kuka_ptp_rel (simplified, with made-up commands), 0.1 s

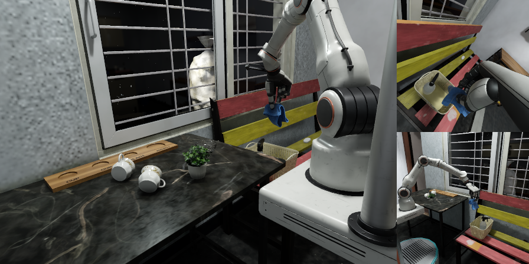R joints 37 29 89 -48 45 51, 580 -474 444, -1 2 -100, 24 -97 -2, 5, tips 23 55 175, 34 81 178, 9 80 177, -14 61 80, -31 59 72. Torso joints 435. Base. Camera -154 637 716, 74 -60 -29, -64 -76 -6

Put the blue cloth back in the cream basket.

PTP_REL {A1 0.63, A2 3.80, A3 -2.57, A4 -1.16, A5 -0.53, A6 2.33}
GRIP(0.0)
